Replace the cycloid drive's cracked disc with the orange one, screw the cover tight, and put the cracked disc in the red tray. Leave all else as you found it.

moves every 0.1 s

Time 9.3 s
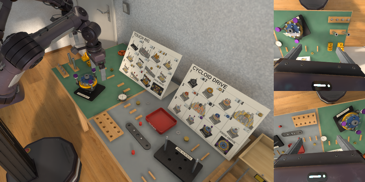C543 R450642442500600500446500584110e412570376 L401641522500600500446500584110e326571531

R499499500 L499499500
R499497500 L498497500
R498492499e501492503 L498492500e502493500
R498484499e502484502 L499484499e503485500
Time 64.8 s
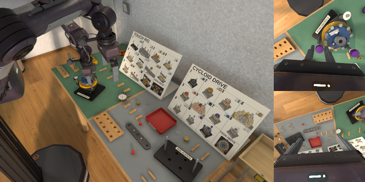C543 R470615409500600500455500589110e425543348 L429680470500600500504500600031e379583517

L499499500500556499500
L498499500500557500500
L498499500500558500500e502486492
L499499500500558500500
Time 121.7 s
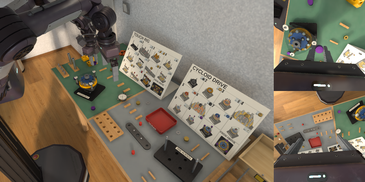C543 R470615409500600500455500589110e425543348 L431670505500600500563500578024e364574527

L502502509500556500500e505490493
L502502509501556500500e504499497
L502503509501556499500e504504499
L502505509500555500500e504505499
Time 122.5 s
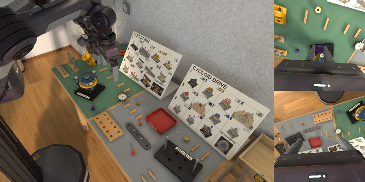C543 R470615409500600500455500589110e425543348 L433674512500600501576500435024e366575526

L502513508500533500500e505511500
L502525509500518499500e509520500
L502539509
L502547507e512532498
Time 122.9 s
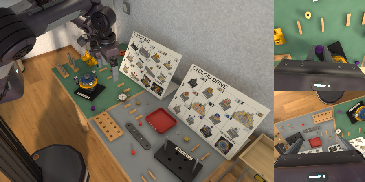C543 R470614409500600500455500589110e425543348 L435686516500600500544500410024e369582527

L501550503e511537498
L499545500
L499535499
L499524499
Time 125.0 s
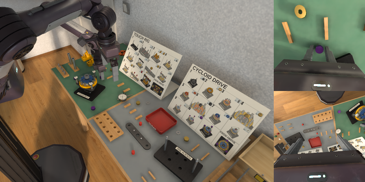C543 R470615409500600500455500589110e425543348 L436710517501600500544500410035e373598525

L499486499
L499472499
L499460500
L498454499
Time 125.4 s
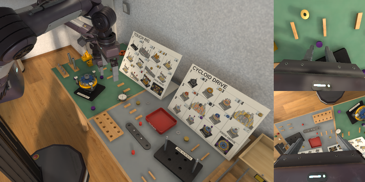C543 R470615409500600500455500589110e425543348 L436697517501600500544500410035e371592527

L497451495
L494452489500502501509
L489458479500511501500
L485465470500521500500e493476498
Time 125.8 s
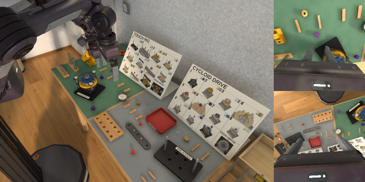C543 R470615409500600500455500589110e426543348 L432677510501600500533500406035e366581529

L481476462500532500500
L479486457500540501500
L478494455500543501500
L480500457500542500500
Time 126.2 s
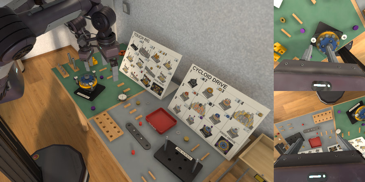C543 R470615409500600500455500589110e425543348 L424672492501600500474500403044e364574527

L485507468500531500500
L490511481500518500500
L494508491500508500500e506500496
hold
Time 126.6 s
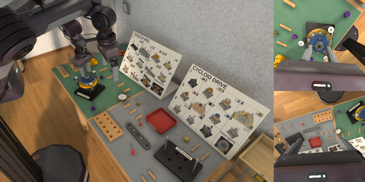C543 R470615409500600500455500589110e425543348 L420675484501600501451501413044e367573525

hold
hold
L499506500499500501500
L499513501
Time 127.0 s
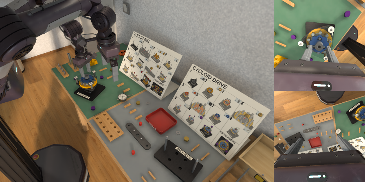C543 R470615409500600500455500589110e425543348 L420677484500600500451500413044e367573525

L499516501
L499514500500499500500
L498508500
hold
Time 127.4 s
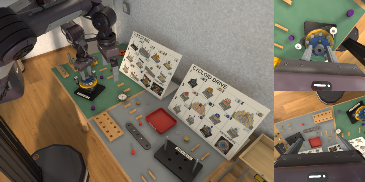C543 R470615409500600500455500589110e425543348 L420682485499600500452500413044e369577525

hold
L499499500500500500460
L499500500500500500460
L499500500500500500460
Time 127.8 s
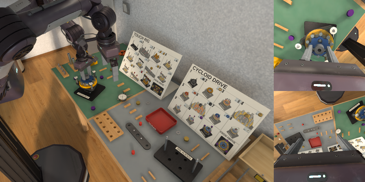C543 R470615409500600500455500589110e425543348 L420682485499600500452500413043e369577525

hold
L499499500500500500464
hold
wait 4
L499494499
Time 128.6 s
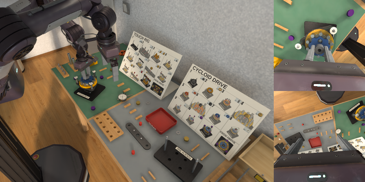C543 R470615409500600500455500589110e425543348 L420682485499600500452499413029e369577525

L499490499
L499488500
L499488500
L502484497500499500500
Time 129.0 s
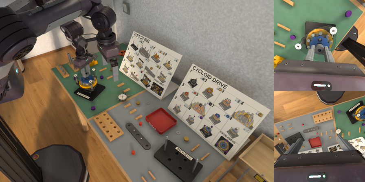C543 R470615409500600500455500589110e425543348 L420678485499600500452500412029e368575525

L508480492500497500500
L519486484500492500500
L528494475500486500500
L532499472500484500500
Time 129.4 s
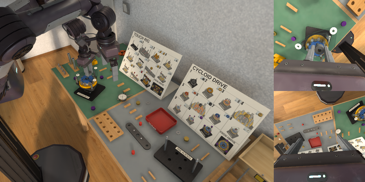C543 R470614409500600500455500589110e425543348 L428672478499600500463499407029e374573519

L533499472500484499500
L533501472500484499500e528507468
L530505474500485499500
L525516479500489499500
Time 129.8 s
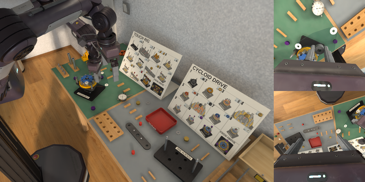C543 R470615409500600500455500589110e425543348 L443674466499600500486500401029e386577506

L518528484500493499500
L509537492
L502542499
L498543501
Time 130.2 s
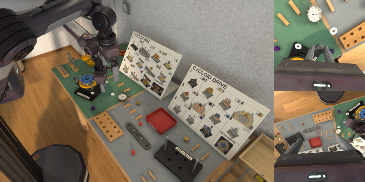C543 R470615409500600500455500589110e425543348 L449689461500600500493500400029e392587499

L497542501500500500500
L498537501
L499531500
L498522500
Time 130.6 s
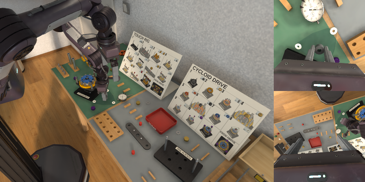C543 R470615409500600500455500589110e425543348 L449706461499600500493500400029e394598496

L498513501
L498505501
hold
hold
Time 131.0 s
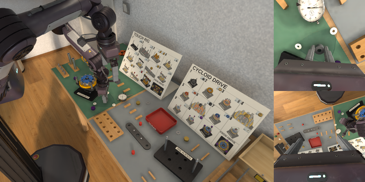C543 R470615409500600500455500589110e425543348 L449710461499600500493500400029e395600495

hold
L498500500500500500517
hold
hold
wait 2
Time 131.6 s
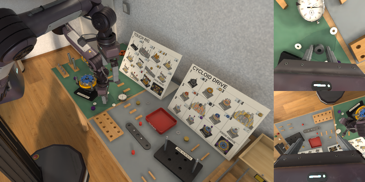C543 R470615409500600500455500589110e425543348 L448710461499600500493500400040e395600495

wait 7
L498500501
hold
hold
L499499501
hold
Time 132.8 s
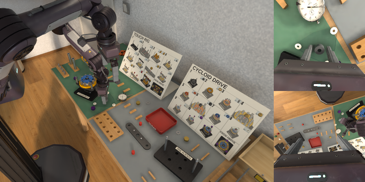C543 R470615409500600500455500589110e425543348 L448710461499600500493500400046e395601495

L498497500
L498487500
L499474501
L499461501
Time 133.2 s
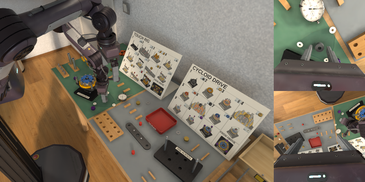C543 R470615409500600500455500589110e425543348 L449704461499600500493500400046e394597497

L497454502e496471506
L493452505
L488454510500501500472
L481460518500510500500
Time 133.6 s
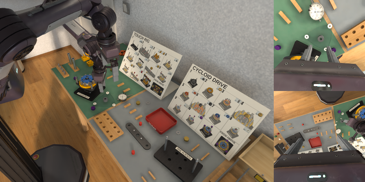C543 R470615409500600500455500589110e425543348 L446684463500600500492500400046e390584503

L473468526500519500500
L468481531500526500500
L467493531500527501500
L476508522500518501500
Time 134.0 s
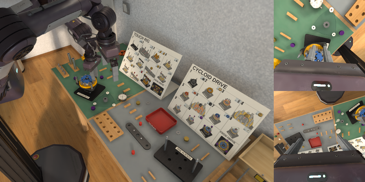C543 R470615409500600500455500589110e425543348 L434675476500600500458500409018e378574515

L488518511500508500500
L495514503500503500500
hold
L499500499
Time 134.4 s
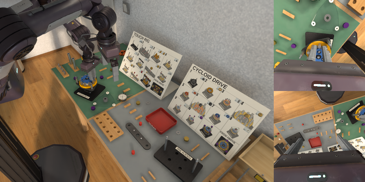C543 R470615409500600500455500589110e425543348 L431680479500600500451500413018e377576518

hold
L498501500
L498506500
L499511500
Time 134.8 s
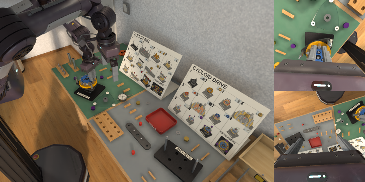C543 R470615409500600500455500589110e425543348 L431681479500600500451500413018e377577518

L499514499
L499513499
L499507500
hold
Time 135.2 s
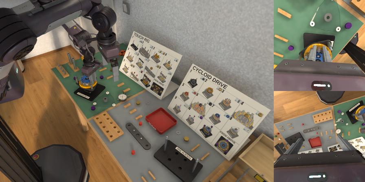C543 R470615409500600500455500589110e425543348 L431687478500600500451500413018e379580517

hold
L498500500500500500482
hold
hold
hold
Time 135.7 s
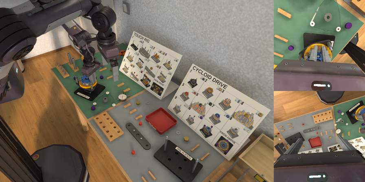C543 R470615409500600500455500589110e425543348 L431687478500600500451500413011e379580517

hold
hold
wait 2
L499490500e500492497
L499481500
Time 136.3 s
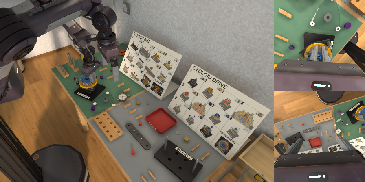C543 R470615409500600500455500589110e425543348 L431684478500600500451500413010e378579517

L499478500
L499477501
L500475501
L505474503500499500500
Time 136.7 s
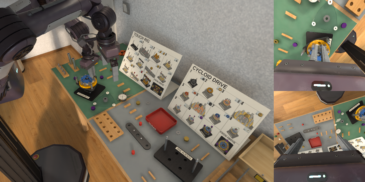C543 R470615409500600500455500589110e425543348 L431674479500600500451500413010e376573517

L518480512500495500500
L532489520500491500500
L538505523500489500500
L537521521500490500500
